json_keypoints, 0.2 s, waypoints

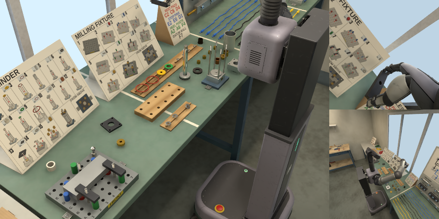R 581 -92 1103, 1 0 -100, 100 4 1, 74, tips 13 -2 104, 20 84 105, 6 84 105, -9 36 47. Base. Camera -346 1196 1819, 44 -62 -65, -82 -57 -1
{"arm": {"points": [579.3, -91.7, 1222.9, 533.7, -94.1, 1102.4, 627.4, -90.0, 1103.3], "thumb": [12.6, -2.5, 104.3], "index": [20.0, 83.8, 104.9], "middle": [5.5, 84.1, 105.4], "ring": [-8.7, 35.8, 47.0]}, "base": [0.0, 0.0, 0.000]}

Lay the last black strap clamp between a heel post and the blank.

{"arm": {"points": [562.6, -84.9, 1200.8, 523.2, -87.0, 1080.8, 602.4, -84.0, 1080.9], "thumb": [15.2, 36.3, 100.3], "index": [18.9, 63.4, 106.2], "middle": [5.1, 66.1, 104.4]}, "base": [-0.1, 0.1, 0.000]}
